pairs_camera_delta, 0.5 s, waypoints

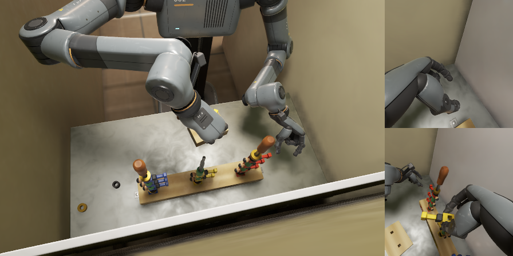R 46 0 622, 1 18 98, 75 65 -13, 5, tips 16 30 123, 25 60 125, 6 45 64, -14 42 57. L 337 81 836, -12 91 39, -98 -6 -17, 29, tips 17 -15 123, 26 -78 125, 6 -43 75, -13 -40 66. Camera 949, 4 -41 -91

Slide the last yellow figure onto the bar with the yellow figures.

R: position x=-21 y=+26 z=-19 rotation rx=-2.0 ry=+9.1 rz=+18.6 grip=-5 thumb thumb_x=+5 thumb_y=+14 thumb_z=-4 index index_x=-1 index_y=-15 index_z=-5 middle middle_x=+0 middle_y=+0 middle_z=+0 ring ring_x=+0 ring_y=-1 ring_z=+0 | L: position x=+0 y=+0 z=+0 rotation rx=+0.1 ry=+0.0 rz=+0.1 thumb thumb_x=+0 thumb_y=+0 thumb_z=+0 index index_x=+0 index_y=+0 index_z=+0 middle middle_x=+0 middle_y=+0 middle_z=+0 ring ring_x=+0 ring_y=+0 ring_z=+0
